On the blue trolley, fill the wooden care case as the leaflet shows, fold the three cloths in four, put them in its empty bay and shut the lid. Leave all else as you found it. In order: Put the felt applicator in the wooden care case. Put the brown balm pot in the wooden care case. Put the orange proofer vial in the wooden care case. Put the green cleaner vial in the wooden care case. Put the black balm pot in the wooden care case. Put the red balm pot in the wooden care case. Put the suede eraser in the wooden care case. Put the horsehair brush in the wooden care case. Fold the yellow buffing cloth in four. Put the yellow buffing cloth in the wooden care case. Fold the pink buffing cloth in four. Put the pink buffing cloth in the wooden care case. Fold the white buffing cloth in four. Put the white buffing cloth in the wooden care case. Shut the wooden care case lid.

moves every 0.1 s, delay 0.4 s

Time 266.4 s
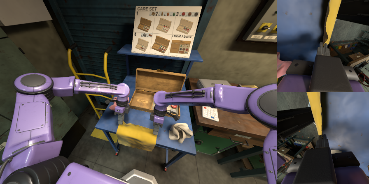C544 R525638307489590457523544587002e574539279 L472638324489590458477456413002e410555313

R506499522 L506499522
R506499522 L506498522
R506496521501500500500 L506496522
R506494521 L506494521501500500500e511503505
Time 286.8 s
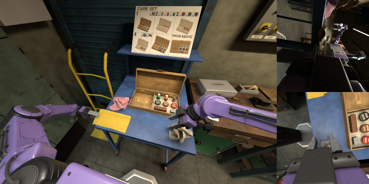C544 R541615310452587513526500597043e622546242 L430644338596500474500400500026e386582297

L500502500500500500474
L500503500
L500503500
hold
hold
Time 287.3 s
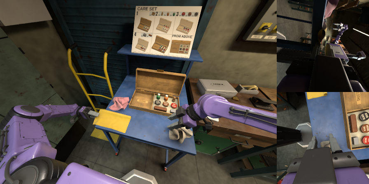C544 R541615310452587513526500597043e622546242 L430644338596500474500400500006e386582297

hold
L501497500500500503500
L503494499501500506500
L505489499503500510500
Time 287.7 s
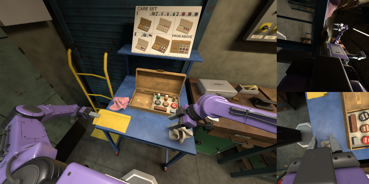C544 R541615310452587513526500597043e622546242 L430645338596500474500400500006e387582298

L506485498504500513500
L507482498504500515500
L507481498504500516500
L509481498505500516500
L510481497505500516500
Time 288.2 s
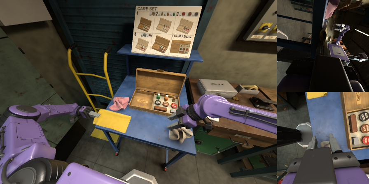C544 R541615310452587513526500597043e622546242 L431643338596507474507400498006e383577293

L511480498505500516500
L511479498505500516500
L512478498504500516500
L512477497504500516500
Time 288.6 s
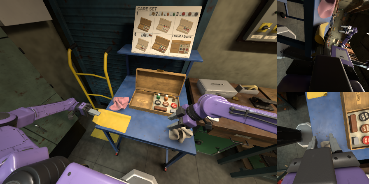C544 R541615310452587513526500597043e622546242 L434636337593526475525403493006e375578279

L513476497504500516500
L512476497505500516500
L513477497505500515500
L512477497504500515500
